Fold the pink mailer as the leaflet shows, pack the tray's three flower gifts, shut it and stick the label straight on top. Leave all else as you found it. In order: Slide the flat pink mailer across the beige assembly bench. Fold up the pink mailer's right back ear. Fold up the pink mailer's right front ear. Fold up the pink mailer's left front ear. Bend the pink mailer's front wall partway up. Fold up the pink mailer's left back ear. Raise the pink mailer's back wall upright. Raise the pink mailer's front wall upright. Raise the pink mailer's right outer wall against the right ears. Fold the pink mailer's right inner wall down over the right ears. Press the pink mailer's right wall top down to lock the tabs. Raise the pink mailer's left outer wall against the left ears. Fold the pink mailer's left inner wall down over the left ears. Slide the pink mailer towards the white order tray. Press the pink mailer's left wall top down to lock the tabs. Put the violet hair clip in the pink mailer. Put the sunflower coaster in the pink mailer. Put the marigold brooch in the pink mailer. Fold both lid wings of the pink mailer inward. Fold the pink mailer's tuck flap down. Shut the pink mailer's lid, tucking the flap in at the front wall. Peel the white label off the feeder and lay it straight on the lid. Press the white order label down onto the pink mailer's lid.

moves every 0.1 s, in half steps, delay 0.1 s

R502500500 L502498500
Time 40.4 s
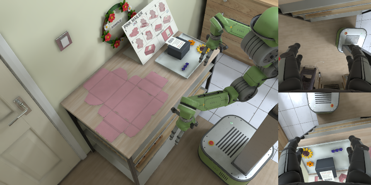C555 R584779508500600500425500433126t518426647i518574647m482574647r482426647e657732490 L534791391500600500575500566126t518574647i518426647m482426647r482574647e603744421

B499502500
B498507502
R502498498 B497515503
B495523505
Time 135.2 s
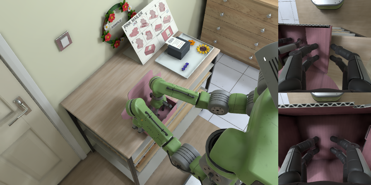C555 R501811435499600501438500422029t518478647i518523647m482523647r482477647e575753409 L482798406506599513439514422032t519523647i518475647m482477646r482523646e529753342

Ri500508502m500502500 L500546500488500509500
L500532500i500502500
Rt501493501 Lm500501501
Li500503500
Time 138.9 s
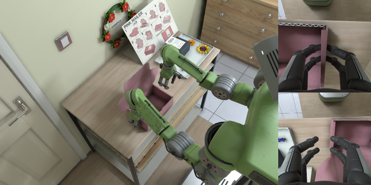C555 R517783467498600502437500422031t518477647i518523647m482523646r482477647e581742428 L474806418498600503437501422003t519508643i518489642m482489643r482508643e526753361

B528452500
B525458499
B519467500
B512480500
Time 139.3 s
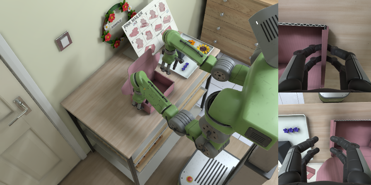C555 R521785493498600501437499422031t518477647i518523647m482523646r482477647e585741451 L478806445498600502437500422003t519508643i518489642m482489643r482508643e529753384

B504492500
hold
hold
hold
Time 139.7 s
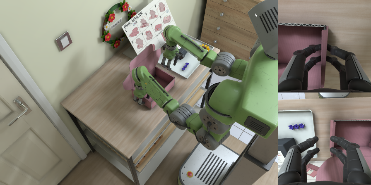C555 R522784498498600501437500422031t518477647i518523647m482523646r482477647e587741457 L479806450498600502437500422003t519508643i518489642m482489643r482508643e531753390

hold
hold
hold
hold
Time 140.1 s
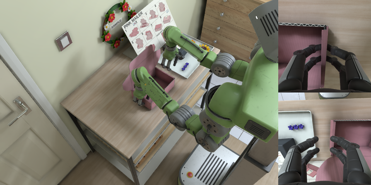C555 R522784498498600501437500422031t518477647i518523647m482523646r482477647e586741457 L479806449498600502437500422003t519508643i518489642m482489643r482508643e530753390

hold
hold
R525504515500536500500t500497500i500503500m500503500r500497500 L502500498t500486492i500521489m500522489r500477487
R548510534500572500500t500495500i500506500m500506500r500495500 L502500502t500496498i500507498m500507498r500493497
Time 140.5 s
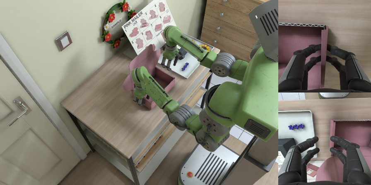C555 R522784498498600501437500422031t518477647i518523647m482523646r482477647e586741457 L479806450498600502437500422003t519508643i518489642m482489643r482508643e531753390

R558512541500586498500i500505500r500495500 L504500502t500501500i500499500m500499500r500501500
R558512541500586498500 L504500502t500501500i500499500
R556512539502586500500 Lt500501500i500498500m500499500r500501500
R556510539502586500500e522502505 L502500500t500502500i500498500m500498500r500501500
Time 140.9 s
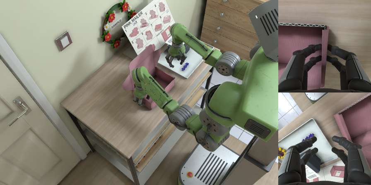C555 R533787506500600502404500471040t518472647i518528647m482528647r482472647e592740458 L479807450498600502437500422007t519511643i518487643m482487643r482510643e531753390

R556510539502586500500e519510509 L504502500t500508501i500493501m500493501r500509501
R554514537502584498500e517510509 L504496500t500516502i500485502m500484502r500520502
R546526530502568498500e514512505 L502466500t500517502i500485502m500484502r500520502
R533532522502550500500 L500434500t500512502i500488502m500489502r500513502
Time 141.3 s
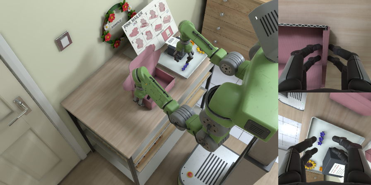C555 R545790515501600502406500535041t518472647i518528647m482529647r482471647e597742459 L480807450498600502437500422022t519519644i518481644m482480644r482518645e531754390

R519522511502528500500 L500422496m500495501
R506508502 L495426490t500503501r500502501
L477452475498502498500m500499500
L460482462498504498500
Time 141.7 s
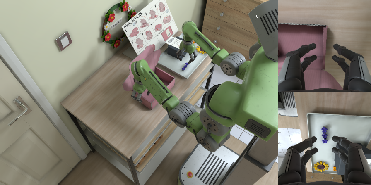C555 R550794518502600503418500557041t518472647i518528647m482529647r482471647e599743459 L479792450497600503437500422046t519531646i518469646m482469646r482531647e530747391

R500498498 L468496472i500499500
hold
hold
hold
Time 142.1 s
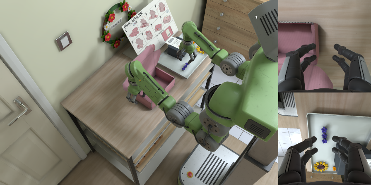C555 R549794518502600503417500556041t518472647i518528647m482529647r482471647e599743459 L473789445498600502436500424047t519532647i518468646m482469646r482532647e527745390

hold
hold
R502498498
hold
hold
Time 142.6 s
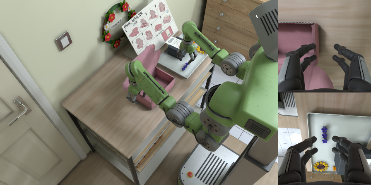C555 R550794518502600503417500556041t518472647i518528647m482529647r482471647e599743459 L473789445498600502436500424047t519532647i518468646m482469646r482532647e527745390

R500524498500502500500 L502512498
R500550498 L502524498
R500560498 L500526498
R500558498 L500524498
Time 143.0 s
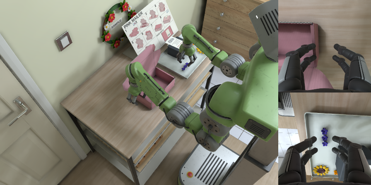C555 R550801518502600503418500557041t518472647i518529647m482529647r482471647e599746459 L473793445498600502435500424047t519532647i518469646m482469646r482532647e527746390

R500548498 L502528498i500499501
R500538500 L502534496i500497502m500498502
R498522500 L500534496i500495503
L500530494i500493503
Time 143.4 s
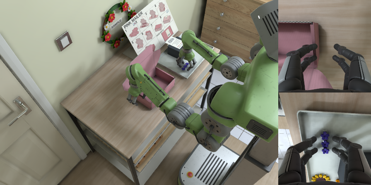C555 R550811518502600503418500557041t518471647i518528646m482529647r482471647e599750459 L474794445498600504435502424043t519532647i518473644m482470644r482532647e527748390

L500516494i500491504m500496504
L500504496i500490504m500495504
L502504496
L504506498i500491501
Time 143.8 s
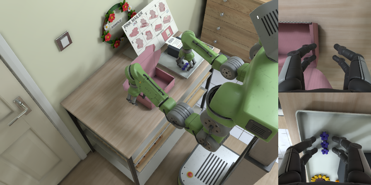C555 R550811518502600503418500557042t518470647i518527646m482529647r482471647e599750459 L473793445499600503435502424045t519532647i518470647m482468647r482532647e527747390

Rt501502499i500502501 L504506500496498500500
Rt501503499
Ri500503501 Li500491500m500498501
Rt500503500i500499501m500497500r500503500
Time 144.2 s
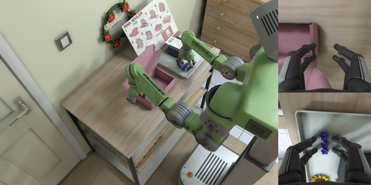C555 R549811518502600503418500557039t519472646i518527646m482529647r482471647e599750459 L473793445499600502436501423047t519532647i518469647m482468647r482532647e527747390

Rt500504500i500496500m500495500r500505500
Rt500504500r500505500 Lm500498500
Rt500504500i500495500m500495500r500505500
Rt500504500m500495500r500505500
Rt500504500m500495500r500505500
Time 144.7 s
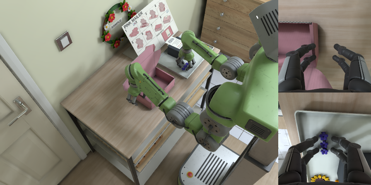C555 R549811519502600503418499557033t519477646i518525646m482524646r482476647e599751459 L473793445499600502436501423048t519532647i518468646m482467647r482532647e527747390

Rt500504500i500495500m500495500r500505500
Rt500504500i500495500m500495500r500505500
Rt500504500m500495500r500505500 Lm500499500
Rt500504501i500494500m500500499r500501500
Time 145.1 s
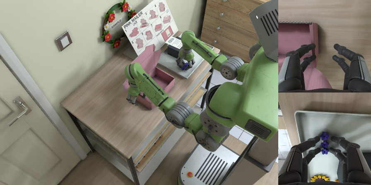C555 R549811519502600503418499557027t519481646i518524647m482519647r482481647e599751458 L473793445499600502436501423048t519532647i518468646m482467647r482532647e527747390

Rt500499500m500500499r500500499
Ri500494499
Ri500493500
Ri500493499m500500501
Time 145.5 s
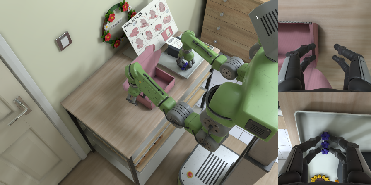C555 R549811519501600503418499557024t519482647i518523647m482520647r482481647e600751458 L473793445499600502436501423048t519532647i518468646m482467647r482532647e527746390

Rm500500501 Li500492502
Ri500493499
Rm500500499 Lm500500501
Ri500497499
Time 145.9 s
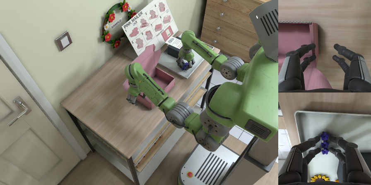C555 R549811518501600503418499557023t519481646i518520647m482520647r482481646e600751458 L473793445499600502436501423048t519532647i518468646m482467647r482532647e527746390

Rt500503499i500493498m500493498r500505499
Rt500507498i500489496m500488497r500510497
R504500498t500509497i500485495m500485495r500514495 L504504498m500500499
R504486498 L504486498
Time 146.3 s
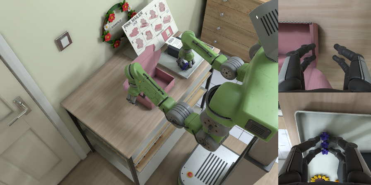C555 R549811518501600503418499557021t519482646i518519647m482518646r482482646e600751458 L473793445499600502436501423048t519532647i518468647m482468647r482532647e527746390

R502468498500500500500 L504468500
R502442498 L502472500i500500499
R502426498 L502488498i500505499
R502416498 Li500506499
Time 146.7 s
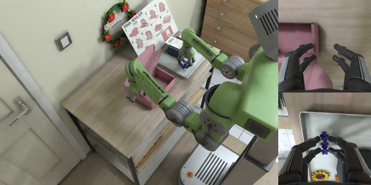C555 R550804518502600503418499557019t519482646i518518646m482517646r482482646e600748458 L473789445499600501436500423054t519532647i518461648m482468646r482532647e527744390

R502416498
R500446500e492478508
R500482500e494496506 Li500502500
Re496502504
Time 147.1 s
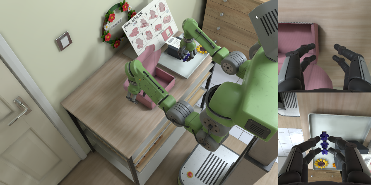C555 R550789518501600503418499557019t519482646i518518646m482517646r482482646e599741459 L473788445499600501436500423049t519532647i518467647m482468646r482532647e527744390

hold
R496500492500496500500 L500492498500506502500
R464498466506474502500 L494464496504536508500
R429496440512448503500 L488434497509566514500
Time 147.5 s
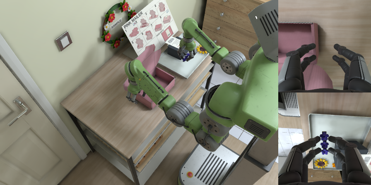C555 R549789518502600503417500556019t519482646i518518646m482517646r482482646e599741459 L473788445498600501435500424048t519532647i518468647m482468646r482532647e527744390

R414496424516436503500 L484420495511580517500
R414498420518430503500 L482418495509582520500
R418500420520424499500e491512482 L482420499505582524500e494484498
R420498422522420497500e489502483 L484422507505582526500e496480498
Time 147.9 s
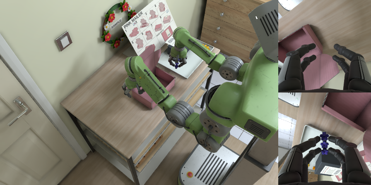C555 R531788504496599514401494514019t519482646i518518646m482517646r482482646e596745452 L469772445489599512405493470048t519532647i518468647m482468646r482532647e526743389

R416496426516418493500e491498482 L487424511503580528500e492486502
R406492433505418488500e480494493 L487426513502578532500e488492507
R395490445487420485500 L487426515502578534500e488490507
R394496460475428481500 L489432515500572534500
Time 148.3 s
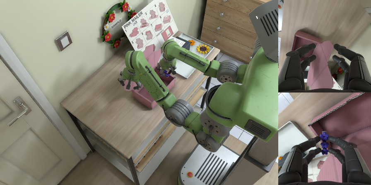C555 R512788488490597521411501453019t519482646i518518646m482517646r482482646e589744448 L466755447479595524408472529048t519532647i518468647m482468646r482532647e525740389

R429530478479454489500 L492458508499544522500
R469570490490478497500 L498486502
R496588496
R504582500
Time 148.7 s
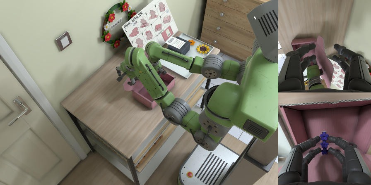C555 R496795481496600505435501424019t519482646i518518646m482517646r482482646e572740453 L463746450474591532429460557048t519532647i518468647m482468646r482532647e523739390

R506566500 L506498500500500500500
R504546502498500502500
R504524502
hold
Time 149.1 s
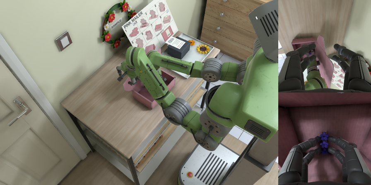C555 R496809481495600505436500424019t519482646i518518646m482517646r482482646e572746453 L464745450474591533429459557048t519532647i518468647m482468646r482532647e523738390

hold
hold
Ri500488496
hold
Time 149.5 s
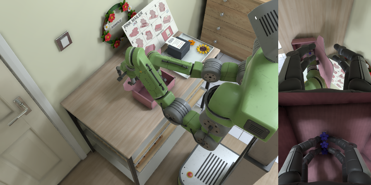C555 R496810481495600504436500424019t519482646i518518646m482517646r482482646e573746453 L463746450474591533429459557048t519532647i518468647m482468646r482532647e523738390

hold
L504498500
hold
hold
hold
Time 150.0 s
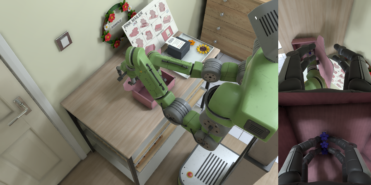C555 R496810481495600504435500424019t519482646i518518646m482517646r482482646e572746453 L464746450474591532429459557048t519532647i518468647m482468646r482532647e523738390

Rt500504498i500494498m500494498r500507497
Rt500501500i500499500m500499500r500501500
Rt500499500i500501500m500501500r500499500
Rt500498500i500502500m500501500r500498500
Rt500498500i500502500m500502500r500498500
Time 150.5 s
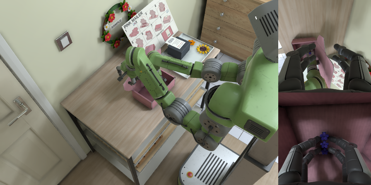C555 R496810481495600504435500424022t519481646i518519647m482519647r482481647e572746453 L464746450474591532429459557048t519532647i518468647m482468646r482532647e523738390

Rt500497500i500502500m500503500r500497500
Ri500503500
Rt500498500m500502500r500498500
Rm500502500
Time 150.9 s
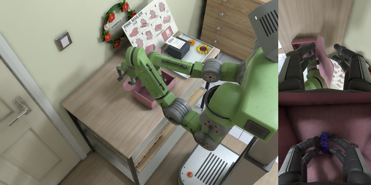C555 R496810481495600504435500424028t519478646i518522647m482522647r482478647e573746453 L464746450474591532429459557048t519532647i518468647m482468646r482532647e523738390

Ri500501500r500499500
R502490500
R502476500t500499500
R502452500
R502426498
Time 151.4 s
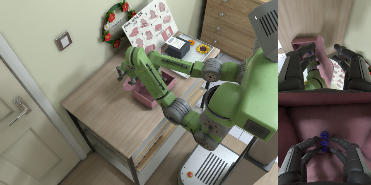C555 R496808481495600504435500424030t519477646i518523647m482523647r482477647e573745453 L464746450474591532429460557048t519532647i518468647m482468646r482532647e523738390

R510416505
R527422519500502498500
R548446536
R571480554500504498500
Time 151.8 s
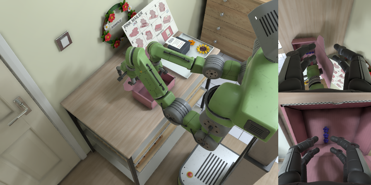C555 R498792483495600504435500424031t519476646i518523647m482523647r482477647e574739453 L464746450474591533429459557048t519532647i518468647m482468646r482532647e523738390

R585504564500506498500
R590512565500506496500
R590512565500504496500
R588510565500504496500
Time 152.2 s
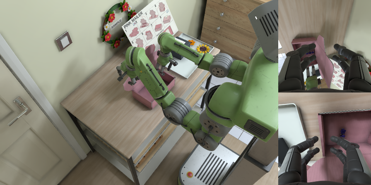C555 R515790496496600504432500426031t519476646i518523647m482523647r482477647e584741456 L464746450474591533429460557048t519532647i518468647m482468646r482532647e523738390

R588508565500504496500
R586510566500504498500
R586508566502506498500
R586506568502508498500
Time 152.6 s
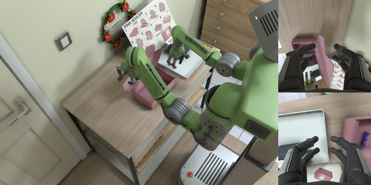C555 R534793511497600504430501428031t519476646i518523647m482523647r482477647e594743458 L464746450474591533429460557048t519532647i518468647m482468646r482532647e523738390

R584500570504510500500e525514519 Le498498502
R584498570504510500500
R582498570504512500500
R578494570502514500500
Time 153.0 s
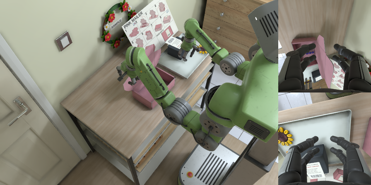C555 R553794526498600505426502433031t519476646i518523647m482523647r482477647e600746462 L464746450474591532429460557048t519532647i518468647m482468646r482532647e523738390

R576492570500514498500
R574492570496516498500
R572490568496518498500
R572490568496518498500
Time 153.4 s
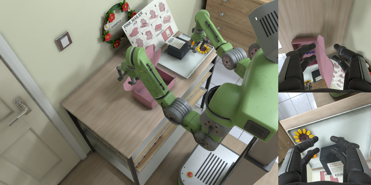C555 R570793542499600504419501442031t519476646i518523647m482523647r482477647e603744471 L464745450474591533429459557048t519532647i518468647m482468646r482532647e523738390

R563498561496514498500
R551514547498512498500
R532518528500508498500
R513508509500504500500
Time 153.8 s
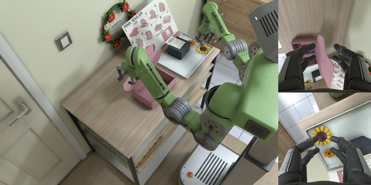C555 R583793555500600500413500452031t519476646i518523647m482523647r482477647e606740482 L464745450474591532429459557048t519532647i518468647m482468646r482532647e523738390

hold
R500498496
hold
R500500494504496504500t500495500i500506500m500506500r500494500
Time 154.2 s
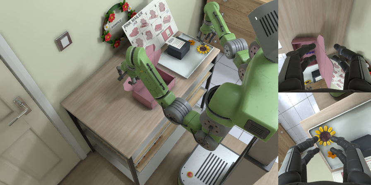C555 R585794557500600500412500453031t519476646i518523647m482523647r482477647e606740483 L464745450474591532429459557048t519532647i518468647m482468646r482532647e523738390

R501500488509490512500t500489500i500512500m500511500r500488500
R503502482513484517500t500484500i500516500m500516500r500484500
R503500480515482519500t500483500i500518500m500518500r500482500
R503502480515484519500t500482500i500518500m500519500r500482500
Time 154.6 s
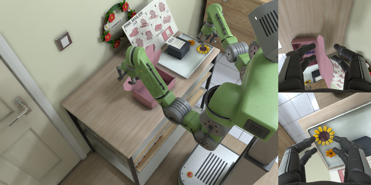C555 R585795555492600505415496447051t519466647i518533647m482533647r482467647e609744478 L464746450474591532429460557048t519532647i518468647m482468646r482532647e523738390

R503506482513486517500t500485500i500516500m500516500r500484500
R503508484513486515500
R503510486513488515500
R501514488511490511500
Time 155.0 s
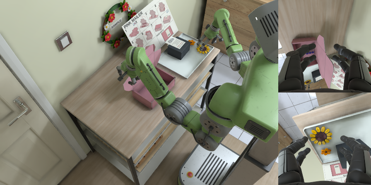C555 R585796552478597514423492437090t519447647i518552647m482553647r482448647e613750469 L464745450474591532429460557048t519532647i518468647m482468646r482532647e523738390

R502524494
R500530496
R500532498
R500528498
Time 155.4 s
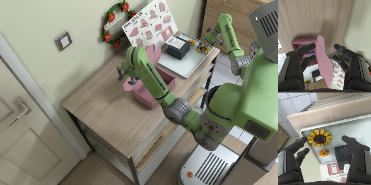C555 R585801551473595517426491433092t519446647i518554647m482554647r482446647e615754465 L464745450474591532429459557048t519532647i518468647m482468646r482532647e523738390

R502522498
R502516498
R500514498
R494512498
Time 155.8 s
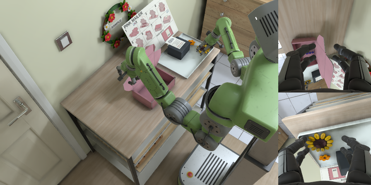C555 R585807551473595517426491433092t519446647i518554647m482554647r482446647e615756464 L464746450474591532429460557048t519532647i518468647m482468646r482532647e523738390

R484506497
R478500497
R476498497t499501500
R476498497
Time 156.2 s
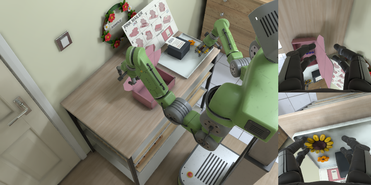C555 R582809551473595517426491433093t519445646i518554647m482554647r482446647e614757464 L464745450474591532429459557048t519532647i518468647m482468646r482532647e523738390

R476498497
R476498497
R476498497
R484488499
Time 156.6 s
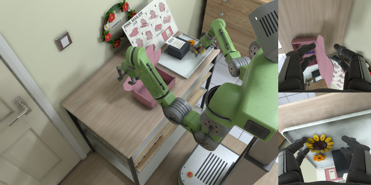C555 R577809551473595517426491433092t518446646i518554647m482554647r482446647e612757465 L464746450474591532429459557048t519532647i518468647m482468646r482532647e523738390

R496470498
R502458504496496492500
R499460516489488477500
R491464526484482467500
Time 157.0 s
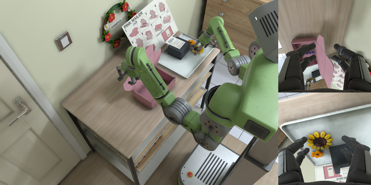C555 R575804551475596516427492433092t518446646i518554647m482554647r482446647e611754467 L464745450474591532429459557048t519532647i518468647m482468646r482532647e523738390

R489468529480478461500
R493474522484482469500
R496484508493492484500
hold
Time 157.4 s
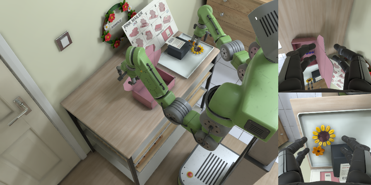C555 R574797557498600501436500423092t518446646i518554647m482554647r482446647e602742483 L464746450474591532429460557048t519532647i518468647m482468646r482532647e523738390

hold
hold
hold
hold
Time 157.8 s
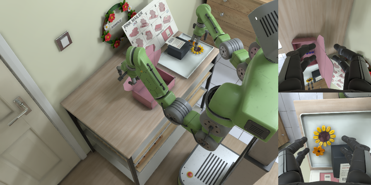C555 R574797556500600501436501423092t518446646i518554647m482554647r482446647e601741484 L464745450474591533429459557048t519532647i518468647m482468646r482532647e524738390

R498500500
hold
hold
hold
